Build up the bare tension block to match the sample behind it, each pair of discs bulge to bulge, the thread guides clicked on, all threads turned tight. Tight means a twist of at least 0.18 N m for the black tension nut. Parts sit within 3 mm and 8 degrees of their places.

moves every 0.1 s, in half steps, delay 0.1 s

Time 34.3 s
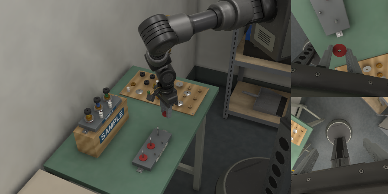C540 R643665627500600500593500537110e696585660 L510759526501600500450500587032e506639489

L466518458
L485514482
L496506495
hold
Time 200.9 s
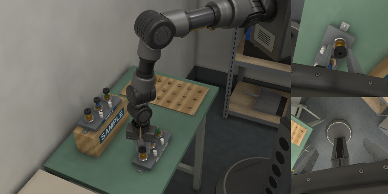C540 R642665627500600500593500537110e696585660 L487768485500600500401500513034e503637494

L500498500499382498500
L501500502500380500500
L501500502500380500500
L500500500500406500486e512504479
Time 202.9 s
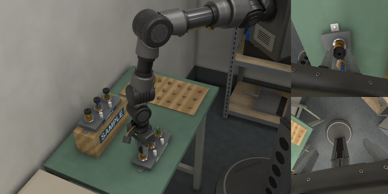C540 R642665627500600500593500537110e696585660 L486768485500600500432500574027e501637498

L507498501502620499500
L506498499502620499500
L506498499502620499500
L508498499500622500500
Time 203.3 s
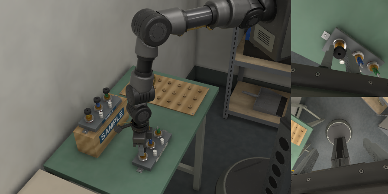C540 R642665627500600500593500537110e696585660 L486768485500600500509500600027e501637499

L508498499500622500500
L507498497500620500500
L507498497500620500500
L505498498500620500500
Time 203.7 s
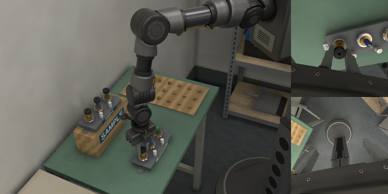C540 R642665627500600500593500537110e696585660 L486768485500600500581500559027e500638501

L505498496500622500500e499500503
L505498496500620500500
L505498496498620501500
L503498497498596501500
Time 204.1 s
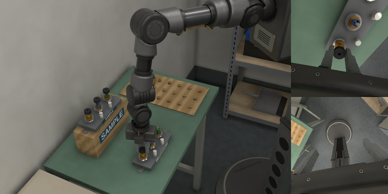C540 R642665627500600500593500537110e696585660 L486768485500600501595500470027e499638502

L503498497498552501500
hold
hold
hold
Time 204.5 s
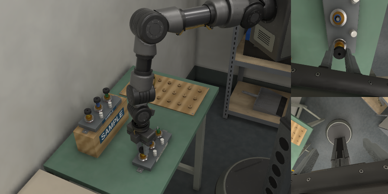C540 R642665627500600500593500537110e696585660 L487768485500600500574500433027e499638503

L503498497500500500510
L503498497500500500507
hold
hold
L500500500500474500500
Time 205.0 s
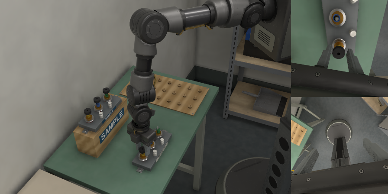C540 R642665627500600500593500537110e696585660 L487768485500600500574500432034e499638503

L500500500500430500500
L500500500500394500500
L500500500500382500500
L500498500500378500500
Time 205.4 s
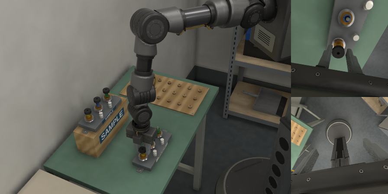C540 R642665627500600500593500537110e696585660 L487768485500600500590500457034e499638503

L500498500500380500500e506494489
L500500500499380498500
L500500500499380498500
L500500500500380500500
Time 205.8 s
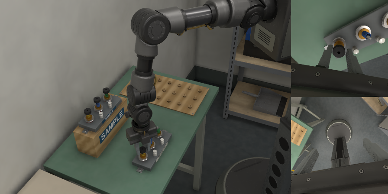C540 R643665627500600500593500537110e696585660 L487767485500600500588500548034e500638501

L501500502500380500500
L503500501500380500500
L500498500500378500500e506498489
L500498500500378500500
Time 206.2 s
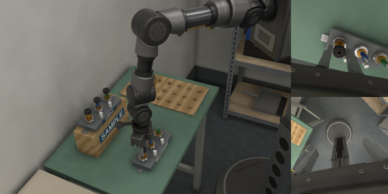C540 R642665627500600500593500537110e696585660 L487768485500600501524499597034e500638500

L500500500499380498500
L500500500499380498500
L500500500500380500500e509496485
L500498500500378500500
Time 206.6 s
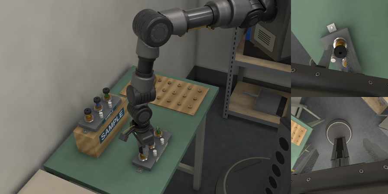C540 R643665627500600500593500537110e696585660 L487768485500600500444500583034e501637498

L502500499499378498500
L501500497499378498500
L500500500500380500500
L500498500500380500500e511502480
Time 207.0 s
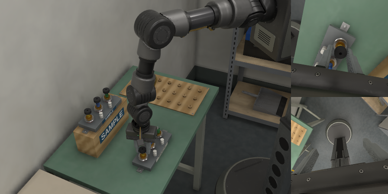C540 R643665627500600500593500537110e696585660 L487768485500600500403500524034e503637495

L501498502499380498500
L500500500499380498500
L500500500500380500500
L500500500500380500500
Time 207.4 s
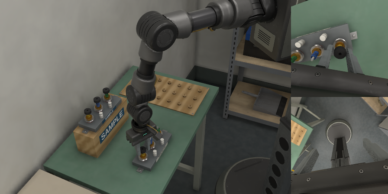C540 R643665627500600500593500537110e696585660 L487768485500600500424500435034e505637491

L500498500500380500500
L500500500500404500500e514504478
L500500500500448500500
hold
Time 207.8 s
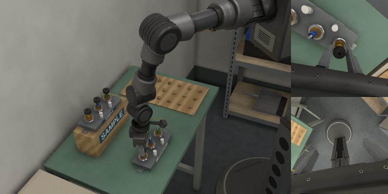C540 R642665627500600500593500537110e696585660 L487768485500600500492500400034e507638488

L500498500
L501500502500502500486
hold
hold
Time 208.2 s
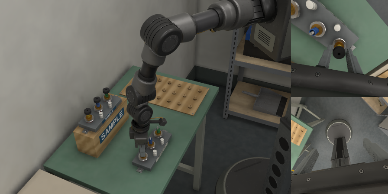C540 R643665627500600500593500537110e696585660 L487768485500600500499500400034e508638487

hold
L500500500500524500500
L500500500500568500500
L500500500500604500490
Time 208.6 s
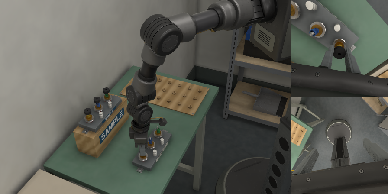C540 R643665627500600500593500537110e696585660 L487768485500600500493500400027e508638487

L500500500500618500500
L500500500500620500500
L503500501500622500500
L503500501500620500500
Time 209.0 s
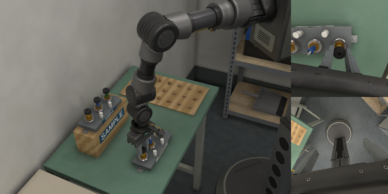C540 R642665627500600500593500537110e696585660 L487768485500600500433500426027e505637491

L503500501500622500500
L503500503500620500500
L503500503501620502500
L505498502501620502500e496500506
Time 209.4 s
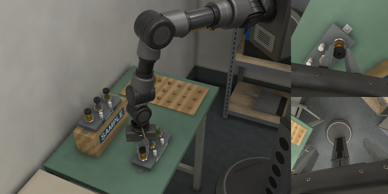C540 R642665627500600500593500537110e696585660 L486768485500600500400500500027e503637495

L505498502500618500500
L505498502500622500500
L507498501500620500500
L507498501500620500500
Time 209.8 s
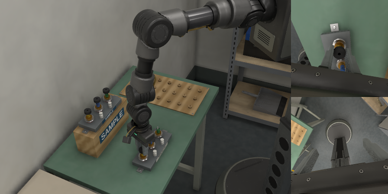C540 R642665627500600500593500537110e696585660 L486768485500600500433500574027e502637497

L507498501500620500500
L507498501500620500500
L508498499500620500500
L508498499499620498500
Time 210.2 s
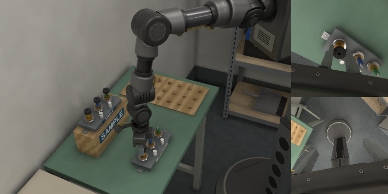C540 R642665627500600500593500537110e696585660 L486768485499600500520500598027e500637500

L508498499499620498500
L507498497499620498500e499500503
L507498497500622500500
L505498498500620500500
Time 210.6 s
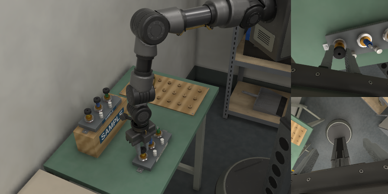C540 R642665627500600500593500537110e696585660 L486768485500600500586500551027e500638501

L505498496500622500500
L505498496498622501500
L505498496498622501500
L503498497498594501500
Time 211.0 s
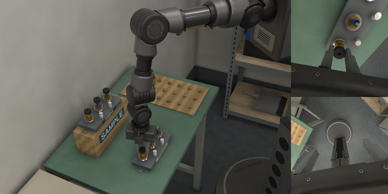C540 R642665627500600500593500537110e696585660 L486768485500600501595500469027e499638503

L503498497500550500500
hold
hold
hold
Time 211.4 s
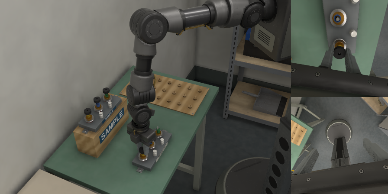C540 R642665627500600500593500537110e696585660 L487768485500600501574500432027e499638503

L503498497498498501510
L503498497498498501507
hold
hold
L500498500500476500500
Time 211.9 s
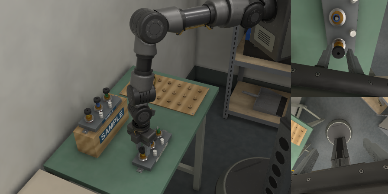C540 R642665627500600500593500537110e696585660 L487768485500600500574500433034e499638503

L498500501500434500500
L498500501500398500500
L500500500500384500500e506496489
L502498499500384500500
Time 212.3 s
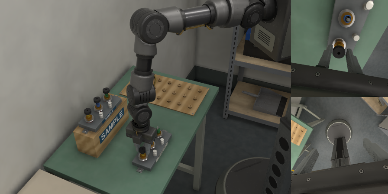C540 R642665627500600500593500537110e696585660 L487768485500600500594500466034e499638503

L502500499500384500500
L501500497500384500500
L500500500500384500500
L501500502500382500500
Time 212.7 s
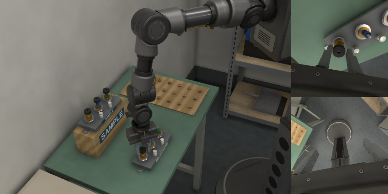C540 R643665627500600500593500537110e696585660 L487768485500600500594500535034e500638501

L501500502500384500500
L500498500500384500500
L499498498500386500500e507498486
L500500500500384500500
